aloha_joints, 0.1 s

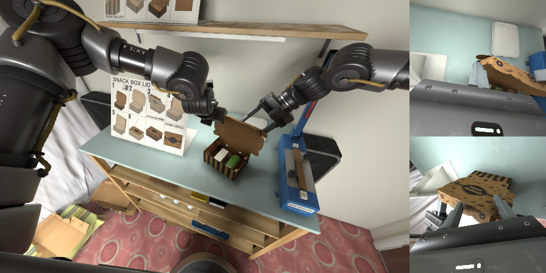R joints 115 38 -109 101 -45 31 5, 551 -132 180, 2 61 -80, -31 -75 -58, 70. L joints 119 9 -111 108 -58 -20 -12, 600 8 169, 64 -23 -73, -35 -94 0, 0. Torso joints 736. Base. Camera 132 8 511, 72 7 -69, 10 -100 0
[2.071, 0.160, -1.936, 1.887, -1.004, -0.356, -0.206, 0.00, 2.000, 0.670, -1.897, 1.762, -0.781, 0.541, 0.095, 0.64, 0.736, 0.000, 0.000, 0.000]

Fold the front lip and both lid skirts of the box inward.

[2.071, 0.161, -1.936, 1.888, -1.003, -0.356, -0.207, 0.00, 2.001, 0.669, -1.897, 1.762, -0.781, 0.541, 0.095, 0.64, 0.736, 0.000, 0.000, 0.000]
